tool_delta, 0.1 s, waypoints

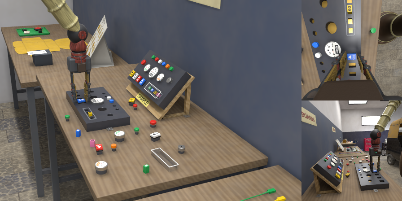R -287 623 1543, 0 100 0, -92 0 -40, 38. Camera 1545, 1 38 93, 100 -2 0

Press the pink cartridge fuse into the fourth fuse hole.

R499501499499500500501
